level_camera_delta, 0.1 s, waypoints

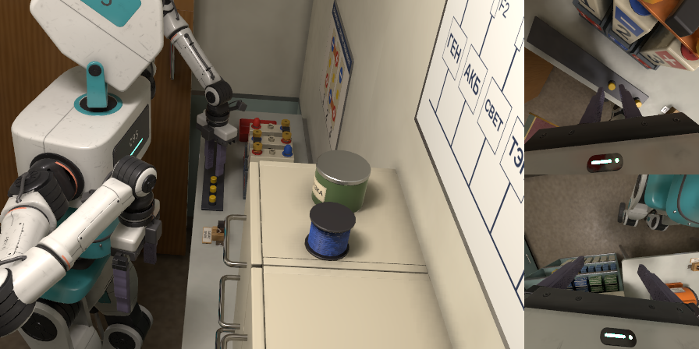R -158 965 938, 0 100 0, 23 0 97, 128. L -36 1183 1641, 0 100 0, 71 0 -71, 36. Base. Camera 1253, 5 59 81, 100 -9 0

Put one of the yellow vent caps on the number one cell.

R500500500 L500512499500502500500 B500500500
